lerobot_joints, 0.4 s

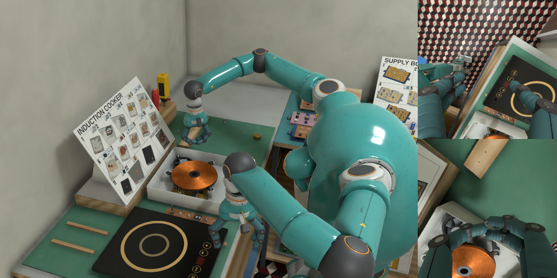R joints 89 71 -80 93 -84 82 14, 498 -307 83, -4 -2 -100, -89 -45 5, 0, tips 0 -9 129, 12 8 131, -12 4 129. L joints 87 94 -59 129 -72 92 68, 341 292 198, -1 0 -100, 98 18 -1, 78, tips 0 48 146, 12 -47 147, -12 -47 147. Torso joints 469. Base. Camera 366 1004 976, 5 -83 -55, -100 -7 1
{"right_j1.pos": 89.1, "right_j2.pos": 71.4, "right_j3.pos": -79.6, "right_j4.pos": 92.9, "right_j5.pos": -83.8, "right_j6.pos": 82.2, "right_j7.pos": 13.8, "right_grip.pos": 0, "right_thumb_x.pos": 0.0, "right_thumb_y.pos": -9.2, "right_thumb_z.pos": 129.4, "right_index_x.pos": 11.5, "right_index_y.pos": 8.2, "right_index_z.pos": 131.0, "right_middle_x.pos": -11.5, "right_middle_y.pos": 4.1, "right_middle_z.pos": 129.5, "left_j1.pos": 86.8, "left_j2.pos": 93.7, "left_j3.pos": -58.6, "left_j4.pos": 128.9, "left_j5.pos": -71.6, "left_j6.pos": 91.7, "left_j7.pos": 68.1, "left_grip.pos": 62, "left_thumb_x.pos": 0.0, "left_thumb_y.pos": 48.4, "left_thumb_z.pos": 145.5, "left_index_x.pos": 11.5, "left_index_y.pos": -46.9, "left_index_z.pos": 146.6, "left_middle_x.pos": -11.5, "left_middle_y.pos": -46.6, "left_middle_z.pos": 146.6, "t1.pos": 468.8, "forward.pos": 0.0, "left.pos": 0.0, "turn_left.pos": 0.0}

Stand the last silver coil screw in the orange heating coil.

{"right_j1.pos": 92.9, "right_j2.pos": 55.9, "right_j3.pos": -78.8, "right_j4.pos": 84.7, "right_j5.pos": -87.0, "right_j6.pos": 85.0, "right_j7.pos": -14.8, "right_grip.pos": 0, "right_thumb_x.pos": 0.0, "right_thumb_y.pos": -6.6, "right_thumb_z.pos": 128.4, "right_index_x.pos": 11.5, "right_index_y.pos": 4.3, "right_index_z.pos": 129.1, "right_middle_x.pos": -11.5, "right_middle_y.pos": 4.0, "right_middle_z.pos": 129.5, "left_j1.pos": 86.7, "left_j2.pos": 93.7, "left_j3.pos": -58.6, "left_j4.pos": 128.9, "left_j5.pos": -71.7, "left_j6.pos": 91.6, "left_j7.pos": 68.0, "left_grip.pos": 62, "left_thumb_x.pos": 0.0, "left_thumb_y.pos": 48.8, "left_thumb_z.pos": 145.5, "left_index_x.pos": 11.5, "left_index_y.pos": -47.3, "left_index_z.pos": 146.6, "left_middle_x.pos": -11.5, "left_middle_y.pos": -47.8, "left_middle_z.pos": 146.6, "t1.pos": 469.3, "forward.pos": 0.0, "left.pos": 0.0, "turn_left.pos": 0.0}
